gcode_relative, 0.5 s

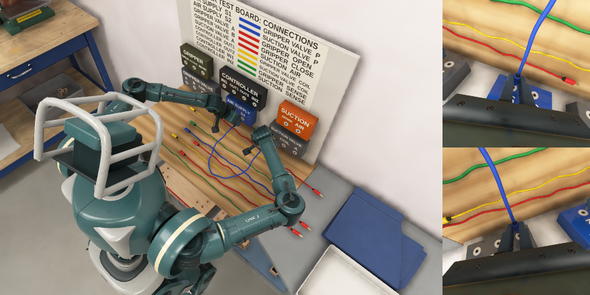R 623 -97 79, 49 14 -86, 2 98 17, 13. L 629 77 79, 49 -17 -86, 3 98 -18, 12. Base. Camera -78 -468 1105, 44 40 -81, 66 -75 -1

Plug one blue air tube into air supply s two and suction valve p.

T1 G91 G1 X13.7 Y-0.1 Z-0.9 A0.0 B0.0 C0.0 S0.0
T2 G91 G1 X13.4 Y-0.1 Z0.1 A0.0 B0.0 C0.0 S0.3
